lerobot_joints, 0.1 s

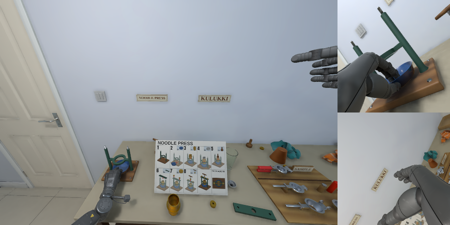R joints 33 131 18 126 -87 58 -30, 353 -298 695, 87 45 -21, 43 -89 -15, 96, tips 15 -12 123, 21 106 124, 4 106 125, -13 107 122, -28 104 102. L joints 19 38 -44 77 -69 -37 119, 585 329 39, 75 13 -65, -64 -11 -76, 1, tips 16 -40 125, 24 -56 126, 6 -55 126, -10 -43 56, -22 -42 51. Torso joints 367. Base. Camera 84 2 695, 92 2 -40, 2 -100 0
{"right_j1.pos": 33.2, "right_j2.pos": 130.9, "right_j3.pos": 18.3, "right_j4.pos": 125.9, "right_j5.pos": -87.3, "right_j6.pos": 57.6, "right_j7.pos": -29.6, "right_grip.pos": 100, "right_thumb_x.pos": 14.9, "right_thumb_y.pos": -12.0, "right_thumb_z.pos": 123.1, "right_index_x.pos": 21.1, "right_index_y.pos": 105.7, "right_index_z.pos": 124.2, "right_middle_x.pos": 3.9, "right_middle_y.pos": 106.3, "right_middle_z.pos": 125.3, "right_ring_x.pos": -12.5, "right_ring_y.pos": 106.7, "right_ring_z.pos": 121.6, "right_little_x.pos": -28.1, "right_little_y.pos": 104.4, "right_little_z.pos": 102.2, "left_j1.pos": 18.7, "left_j2.pos": 37.8, "left_j3.pos": -43.6, "left_j4.pos": 77.2, "left_j5.pos": -68.8, "left_j6.pos": -37.1, "left_j7.pos": 118.6, "left_grip.pos": 1, "left_thumb_x.pos": 15.5, "left_thumb_y.pos": -40.0, "left_thumb_z.pos": 124.5, "left_index_x.pos": 24.0, "left_index_y.pos": -55.9, "left_index_z.pos": 126.0, "left_middle_x.pos": 6.4, "left_middle_y.pos": -55.2, "left_middle_z.pos": 125.8, "left_ring_x.pos": -10.0, "left_ring_y.pos": -43.3, "left_ring_z.pos": 56.0, "left_little_x.pos": -21.8, "left_little_y.pos": -41.6, "left_little_z.pos": 50.7, "t1.pos": 367.2, "forward.pos": 0.0, "left.pos": 0.0, "turn_left.pos": 0.0}

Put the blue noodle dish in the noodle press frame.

{"right_j1.pos": 33.2, "right_j2.pos": 130.8, "right_j3.pos": 18.2, "right_j4.pos": 125.9, "right_j5.pos": -87.3, "right_j6.pos": 57.6, "right_j7.pos": -29.6, "right_grip.pos": 100, "right_thumb_x.pos": 14.9, "right_thumb_y.pos": -12.0, "right_thumb_z.pos": 123.1, "right_index_x.pos": 21.1, "right_index_y.pos": 105.6, "right_index_z.pos": 124.3, "right_middle_x.pos": 3.9, "right_middle_y.pos": 106.3, "right_middle_z.pos": 125.3, "right_ring_x.pos": -12.6, "right_ring_y.pos": 106.7, "right_ring_z.pos": 121.6, "right_little_x.pos": -28.1, "right_little_y.pos": 104.3, "right_little_z.pos": 102.2, "left_j1.pos": 18.7, "left_j2.pos": 37.8, "left_j3.pos": -43.6, "left_j4.pos": 77.2, "left_j5.pos": -68.9, "left_j6.pos": -37.2, "left_j7.pos": 118.7, "left_grip.pos": 0, "left_thumb_x.pos": 15.0, "left_thumb_y.pos": -42.5, "left_thumb_z.pos": 124.0, "left_index_x.pos": 23.5, "left_index_y.pos": -53.9, "left_index_z.pos": 125.5, "left_middle_x.pos": 6.4, "left_middle_y.pos": -53.7, "left_middle_z.pos": 125.7, "left_ring_x.pos": -10.2, "left_ring_y.pos": -43.1, "left_ring_z.pos": 55.9, "left_little_x.pos": -21.3, "left_little_y.pos": -41.6, "left_little_z.pos": 50.6, "t1.pos": 367.2, "forward.pos": 0.0, "left.pos": 0.0, "turn_left.pos": 0.0}
